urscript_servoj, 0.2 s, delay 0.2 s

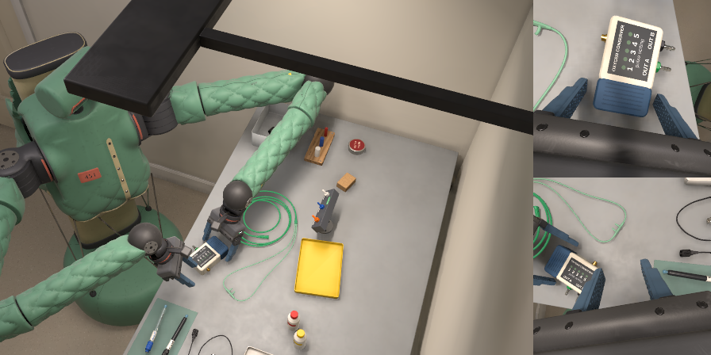R joints 96 35 -84 126 -100 71 40, 628 60 115, 30 41 -86, 81 -59 0, 52. L joints 111 68 -111 138 99 -56 168, 543 192 23, 9 -45 -89, -98 -20 0, 96. Torso joints 450. Camera 1411 -224 1630, -50 34 -79, 55 83 1
servoj([1.6678, 0.6159, -1.4588, 2.1965, -1.7485, 1.2391, 0.6917]) # right
rq_move(134) # right
servoj([1.9355, 1.1791, -1.9437, 2.4001, 1.7289, -0.9822, 2.9294]) # left
rq_move(32) # left
set_torso([0.450])

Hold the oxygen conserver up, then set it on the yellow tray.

servoj([1.9345, 1.1794, -1.9438, 2.3992, 1.7294, -0.9817, 2.9280]) # left
rq_move(122) # left
